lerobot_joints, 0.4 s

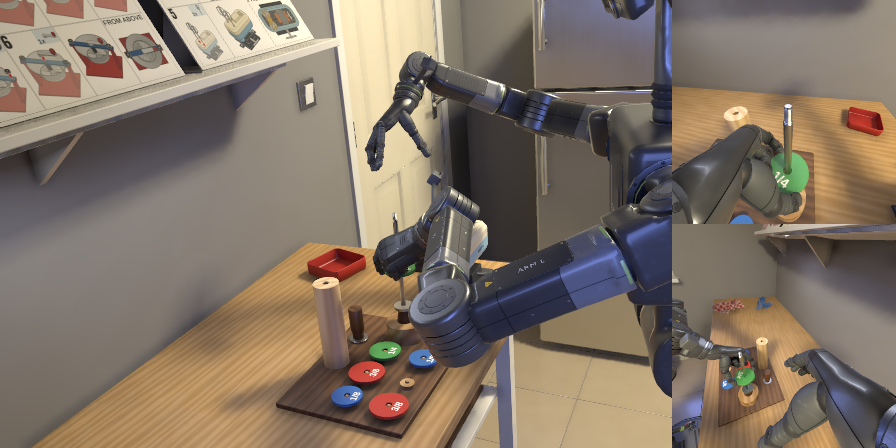R joints 83 62 -56 79 117 -86 -4, 478 -308 355, -29 41 -87, 81 58 0, 96, tips 15 -12 123, 21 106 124, 4 106 125, -13 107 122, -28 104 102. L joints 67 11 -78 104 26 -80 114, 468 -128 175, 12 -55 -83, -97 -23 2, 39, tips 14 -10 124, 15 -83 125, 7 -45 63, -10 -43 56, -22 -42 51. Torso joints 341. Base. Camera 196 1092 751, 29 -89 -35, -96 -26 -12
{"right_j1.pos": 82.9, "right_j2.pos": 61.6, "right_j3.pos": -56.0, "right_j4.pos": 78.9, "right_j5.pos": 116.8, "right_j6.pos": -85.7, "right_j7.pos": -4.2, "right_grip.pos": 100, "right_thumb_x.pos": 15.0, "right_thumb_y.pos": -12.1, "right_thumb_z.pos": 123.1, "right_index_x.pos": 21.1, "right_index_y.pos": 105.7, "right_index_z.pos": 124.2, "right_middle_x.pos": 4.0, "right_middle_y.pos": 106.4, "right_middle_z.pos": 125.3, "right_ring_x.pos": -12.5, "right_ring_y.pos": 106.7, "right_ring_z.pos": 121.6, "right_little_x.pos": -28.1, "right_little_y.pos": 104.4, "right_little_z.pos": 102.2, "left_j1.pos": 67.3, "left_j2.pos": 10.9, "left_j3.pos": -78.5, "left_j4.pos": 104.3, "left_j5.pos": 25.9, "left_j6.pos": -80.1, "left_j7.pos": 113.6, "left_grip.pos": 40, "left_thumb_x.pos": 14.0, "left_thumb_y.pos": -10.1, "left_thumb_z.pos": 124.2, "left_index_x.pos": 14.7, "left_index_y.pos": -83.0, "left_index_z.pos": 125.1, "left_middle_x.pos": 6.7, "left_middle_y.pos": -44.9, "left_middle_z.pos": 62.6, "left_ring_x.pos": -10.1, "left_ring_y.pos": -42.9, "left_ring_z.pos": 55.9, "left_little_x.pos": -21.9, "left_little_y.pos": -41.7, "left_little_z.pos": 51.1, "t1.pos": 340.6, "forward.pos": 0.0, "left.pos": 0.0, "turn_left.pos": 0.0}

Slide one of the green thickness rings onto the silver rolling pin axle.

{"right_j1.pos": 82.7, "right_j2.pos": 61.7, "right_j3.pos": -56.0, "right_j4.pos": 78.9, "right_j5.pos": 116.8, "right_j6.pos": -85.5, "right_j7.pos": -4.3, "right_grip.pos": 100, "right_thumb_x.pos": 14.9, "right_thumb_y.pos": -12.0, "right_thumb_z.pos": 123.1, "right_index_x.pos": 21.1, "right_index_y.pos": 105.6, "right_index_z.pos": 124.3, "right_middle_x.pos": 3.9, "right_middle_y.pos": 106.3, "right_middle_z.pos": 125.3, "right_ring_x.pos": -12.6, "right_ring_y.pos": 106.7, "right_ring_z.pos": 121.6, "right_little_x.pos": -28.1, "right_little_y.pos": 104.3, "right_little_z.pos": 102.2, "left_j1.pos": 60.8, "left_j2.pos": 11.5, "left_j3.pos": -83.4, "left_j4.pos": 99.8, "left_j5.pos": 17.9, "left_j6.pos": -72.7, "left_j7.pos": 115.8, "left_grip.pos": 25, "left_thumb_x.pos": 14.8, "left_thumb_y.pos": -27.2, "left_thumb_z.pos": 122.3, "left_index_x.pos": 16.1, "left_index_y.pos": -66.4, "left_index_z.pos": 123.2, "left_middle_x.pos": 6.7, "left_middle_y.pos": -45.0, "left_middle_z.pos": 62.5, "left_ring_x.pos": -10.2, "left_ring_y.pos": -43.2, "left_ring_z.pos": 55.7, "left_little_x.pos": -21.5, "left_little_y.pos": -41.7, "left_little_z.pos": 51.1, "t1.pos": 341.7, "forward.pos": -0.1, "left.pos": -0.1, "turn_left.pos": 0.0}
